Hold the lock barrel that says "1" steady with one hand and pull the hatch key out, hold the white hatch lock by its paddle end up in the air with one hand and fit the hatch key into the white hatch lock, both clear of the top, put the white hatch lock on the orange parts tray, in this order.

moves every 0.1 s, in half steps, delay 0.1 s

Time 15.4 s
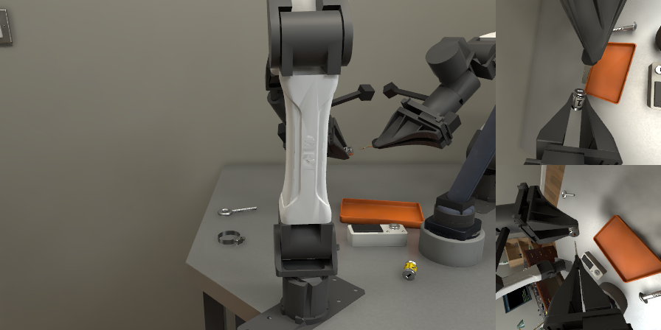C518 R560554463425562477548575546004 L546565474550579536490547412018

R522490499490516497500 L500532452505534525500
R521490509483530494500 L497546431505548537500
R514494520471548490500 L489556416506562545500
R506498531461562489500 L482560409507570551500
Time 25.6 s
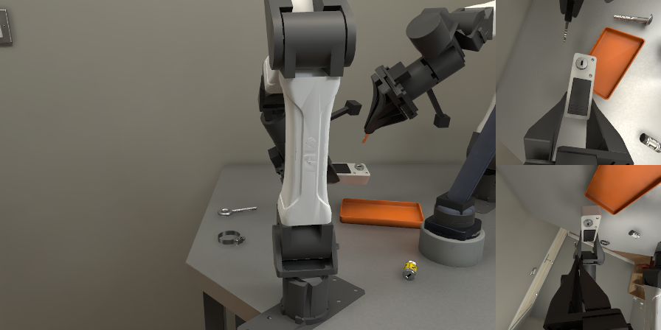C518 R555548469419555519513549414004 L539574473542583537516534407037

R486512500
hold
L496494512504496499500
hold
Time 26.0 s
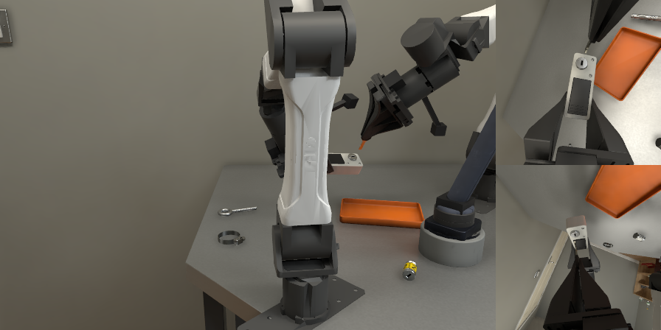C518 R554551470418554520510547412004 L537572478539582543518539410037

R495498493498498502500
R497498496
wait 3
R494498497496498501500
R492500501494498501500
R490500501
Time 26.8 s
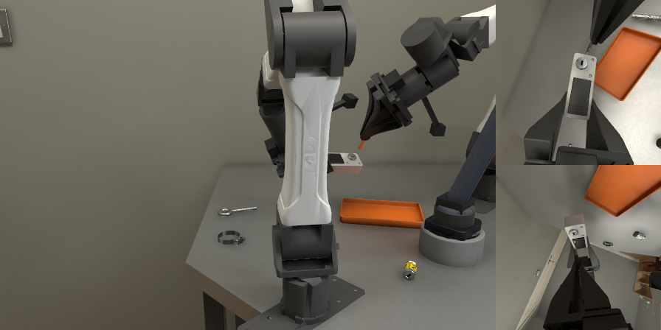C518 R554551470418554519510547412004 L537572478539581543518539410037

R490500501494496501500
R490502499
R492504499
R492504497
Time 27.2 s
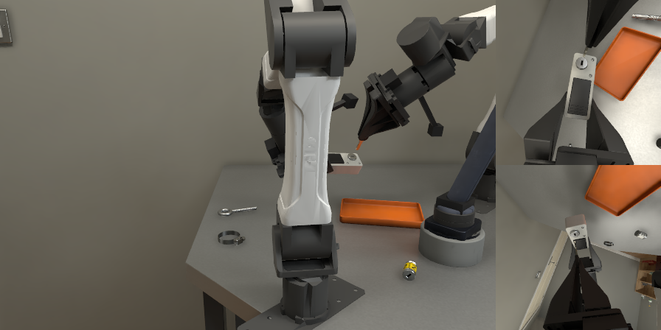C518 R553551471418554518510545411004 L537572478539581543518539410037

hold
hold
hold
hold
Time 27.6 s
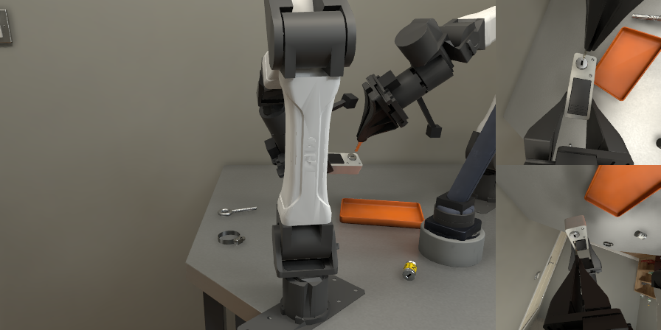C518 R552552471418554517510544411004 L537572478539581543518539410037

R496500497
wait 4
R496500497
R496504499
R494506501
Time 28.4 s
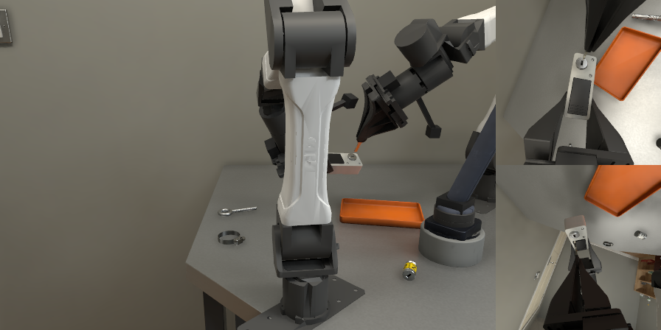C518 R552552471418554517510544411004 L537572478539581543518539410037

R492508501
R492506501
R492506499
R492504497
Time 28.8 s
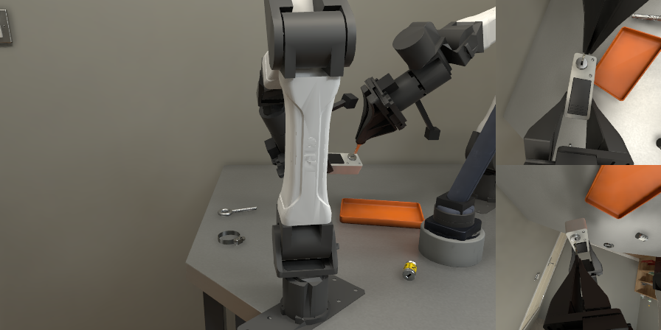C518 R552554472418555518510544411004 L537572478539581543518539410037

R492502497
R492502497
hold
R494502497
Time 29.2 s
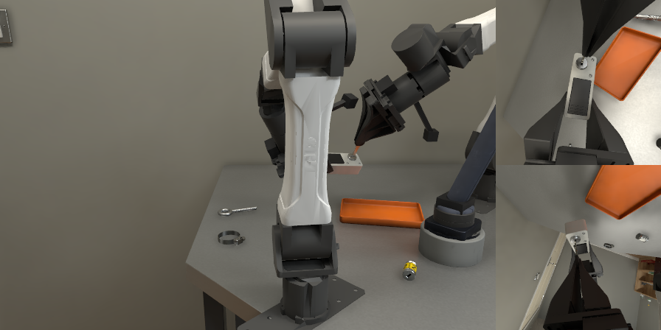C518 R552555473418554517510544411004 L537572478539581543518539410037

hold
R496502497
R494504499
R494506499
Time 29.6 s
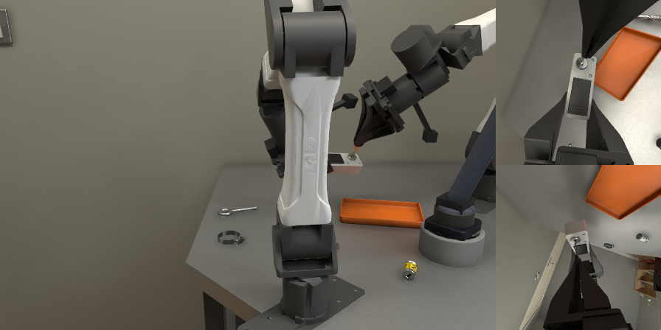C518 R551555473418554517510544411004 L537572478539581543518539410037

R494504499
R496504499500498500500
hold
hold
hold
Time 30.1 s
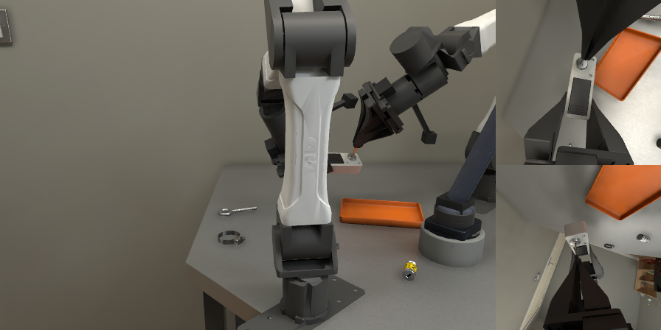C518 R551556473418554517510544411004 L537572478539581543518539410037

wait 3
R498506502 L503492508504498497500
R499512504502498498500 L507488509505500495500
R501518506503498496500 L511486509507502493500
R503520508505498495500 L513482508507502491500
R505524511505498493500 L515478508508504489500
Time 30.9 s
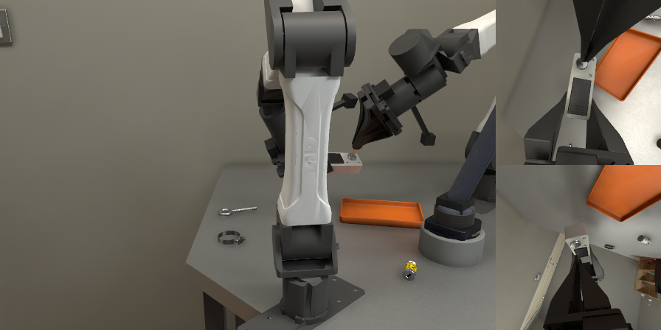C518 R551557474418554517510544411004 L537572478539581543518539410037

R506528513505498491500 L517474508508504487500
R508530513505498491500 L519472509508504487500
R510530513508498489500 L519472509510506485500
R512532514 L521470509
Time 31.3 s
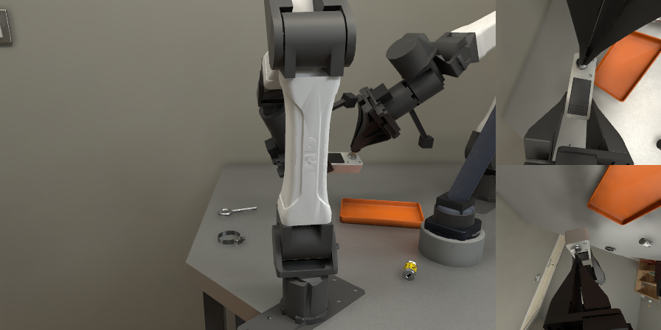C518 R550559475418555518510544411004 L538572478540581543519539410037

R514532514508500487500 L523468509510508483500
R514532514 L523466507
R516532514 L525464507513508481500
R518532515
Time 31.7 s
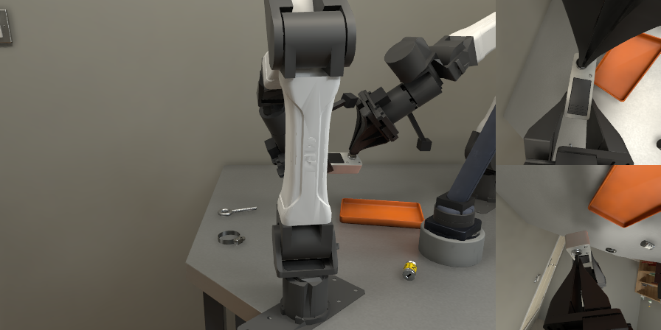C518 R550561476418555518510545411004 L537572478540581543519539410037

R521528513 L527462506
R517520508506498487500 L521468507510508483500
R513510506503498490500 L515476508508504489500
R508504501503498494500 L507484507507502493500
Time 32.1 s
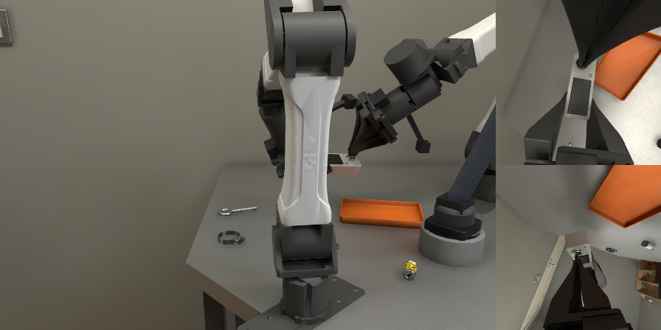C518 R550561476418554518510545411004 L537572478539581543519539410037

R506498499501498496500 L501490506504500499500
R504498497 L499492506
R504500499500500498500 L501492506
R504502499500500498500
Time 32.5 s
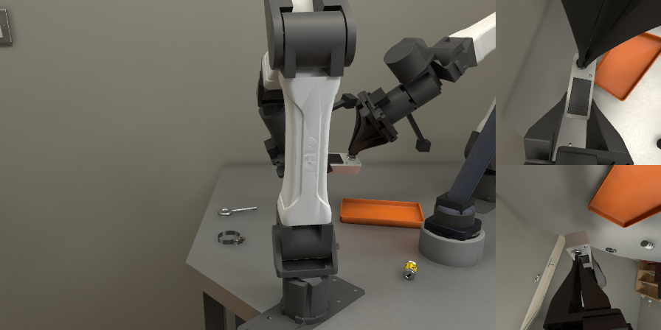C518 R550560475418554517511545411004 L537572478539581544519539410037

R504502501
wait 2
R504502501500500498526
hold
R504500501
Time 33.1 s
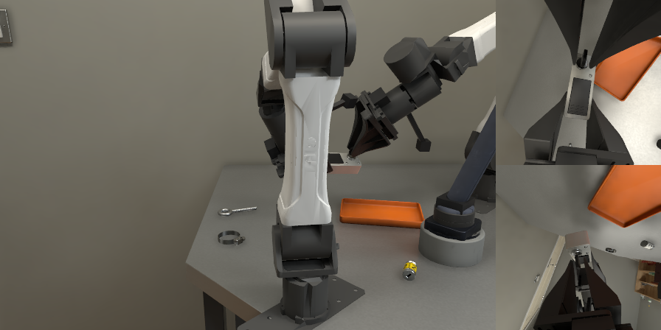C518 R550560475418554517511545411029 L537572478539581544519539410037

R506496501498502500500
R518488498
R531474496
R548458502502506502500
